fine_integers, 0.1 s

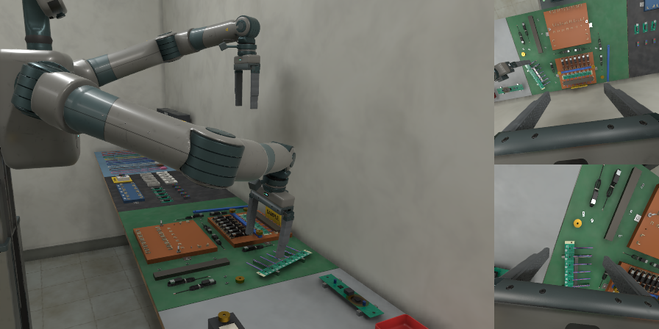R 602 -283 108, -8 15 -99, -24 96 16, 128. L 685 60 474, 0 0 -100, 0 100 0, 128. Base. Camera 153 -1203 565, 38 90 -22, 92 -39 1
60200,-28306,10768,3865,-30458,-2414,12800,68475,5988,47447,-1,-31395,-37,12800,0,0,0

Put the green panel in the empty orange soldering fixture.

62211,-27066,11151,4867,-30736,-1225,12800,68455,5981,47422,-2,-31393,-18,12800,-4,7,4
